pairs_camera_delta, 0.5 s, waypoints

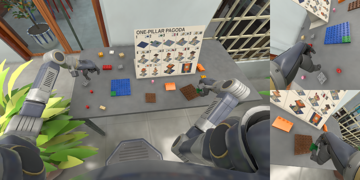R 384 6 676, 1 51 86, 13 -85 51, 7, tips 18 31 107, 18 62 108, 6 44 67, -10 42 60, -21 40 54. L -260 -89 716, 0 51 86, -75 56 -34, 31, tips 15 -16 125, 15 -79 126, 6 -44 74, -10 -40 66, -22 -39 59. Base. Camera 643, 0 -51 -86

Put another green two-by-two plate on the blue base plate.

R: position x=-141 y=-11 z=+5 rotation rx=+0.0 ry=-2.4 rz=-3.4 grip=-7 thumb thumb_x=+0 thumb_y=+3 thumb_z=-2 index index_x=+1 index_y=-4 index_z=-2 middle middle_x=+0 middle_y=+1 middle_z=-1 ring ring_x=+0 ring_y=+0 ring_z=-1 little little_x=+0 little_y=+0 little_z=-1 | L: position x=-97 y=-57 z=+47 rotation rx=+0.1 ry=-15.1 rz=-25.6 grip=-8 thumb thumb_x=+0 thumb_y=-3 thumb_z=+0 index index_x=+0 index_y=+7 index_z=-1 middle middle_x=+0 middle_y=+0 middle_z=+0 ring ring_x=+0 ring_y=+0 ring_z=-1 little little_x=+0 little_y=+0 little_z=+0 | base forward=+1 left=+0 turn_left=+0.0
